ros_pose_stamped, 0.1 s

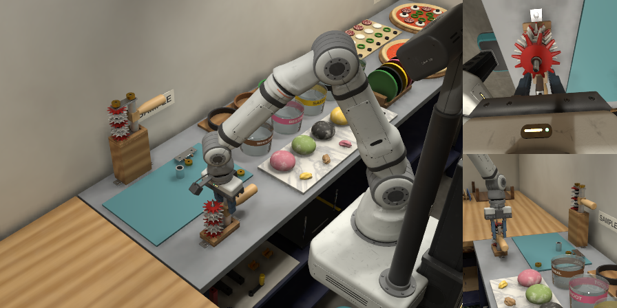R 401 260 87, 0 -15 -99, 100 2 -1, 33. Base. Camera -379 1094 1190, 53 -58 -63, -74 -68 0
pose: {position: {x: 0.4014, y: 0.2605, z: 0.0869}, orientation: {x: 0.698, y: 0.712, z: -0.056, w: 0.052}}
gripper: {position: 0.0335}
base: {forward: 0.0000, left: 0.0000, turn_left: 0.000}

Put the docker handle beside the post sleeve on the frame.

pose: {position: {x: 0.4015, y: 0.2605, z: 0.0867}, orientation: {x: 0.699, y: 0.711, z: -0.055, w: 0.053}}
gripper: {position: 0.0426}
base: {forward: 0.0001, left: 0.0000, turn_left: 0.000}
